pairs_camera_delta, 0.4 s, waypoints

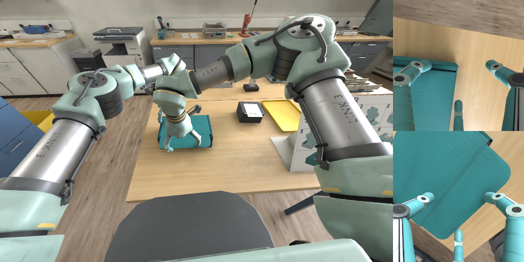R -56 36 524, 3 54 84, 22 82 -53, 100, tips 0 -58 147, 51 30 146, -50 29 147. L -153 -92 666, -28 63 73, -64 -69 35, 109, tips 0 63 147, 54 -31 147, -54 -31 147. Base. Head -6 46. Camera 511, 0 -69 -72

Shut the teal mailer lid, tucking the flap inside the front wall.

R: position x=-3 y=+15 z=+24 rotation rx=+9.6 ry=+1.5 rz=+0.6 grip=-1 thumb thumb_x=+0 thumb_y=+0 thumb_z=+0 index index_x=-1 index_y=-1 index_z=+0 middle middle_x=+0 middle_y=+0 middle_z=+0 | L: position x=+1 y=+5 z=+4 rotation rx=+0.0 ry=-0.2 rz=-0.2 grip=+1 thumb thumb_x=+0 thumb_y=+0 thumb_z=+0 index index_x=+0 index_y=+0 index_z=+0 middle middle_x=+0 middle_y=+0 middle_z=+0 | base forward=+0 left=+0 turn_left=+0.0
